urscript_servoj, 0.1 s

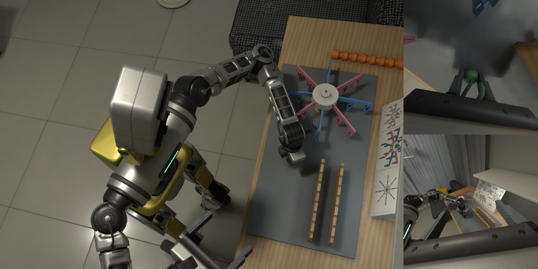R joints 71 49 -18 115 -64 74 -12, 374 -117 512, 23 93 -29, 97 -21 10, 110. L joints 32 62 -50 116 -117 88 96, 358 287 27, 0 0 -100, 78 -62 0, 31. Torso joints 464. Base. Camera 543 -226 1443, -33 28 -90, 85 50 -16
servoj([1.2347, 0.8515, -0.3134, 2.0012, -1.1240, 1.2940, -0.2091]) # right
rq_move(0) # right
servoj([0.5549, 1.0848, -0.8665, 2.0220, -2.0450, 1.5312, 1.6806]) # left
rq_move(183) # left
set_torso([0.464])
set_base([0.000, 0.000, 0.0000])

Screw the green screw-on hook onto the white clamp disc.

servoj([0.5583, 1.0888, -0.8248, 2.0483, -2.0238, 1.5764, 1.6849]) # left
rq_move(255) # left
set_base([0.000, 0.000, -0.0001])
